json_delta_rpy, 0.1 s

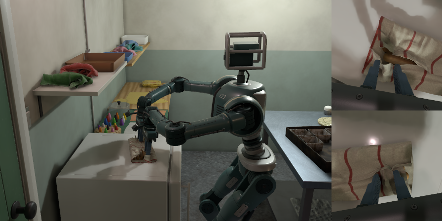R 548 -95 47, 13 5 -99, 34 -94 0, 28. L 490 66 44, 12 4 -99, 33 -94 0, 28. Base. Camera 320 1575 773, 5 -95 -32, -100 -5 0

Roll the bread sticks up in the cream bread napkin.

{"right": {"position": {"x": 0.3, "y": 0.4, "z": -2.6}, "rotation": {"roll": -0.1, "pitch": 0.6, "yaw": 0.0}, "grip": 0.23}, "left": {"position": {"x": 0.0, "y": -0.8, "z": -2.8}, "rotation": {"roll": -0.5, "pitch": 0.3, "yaw": 0.0}}}
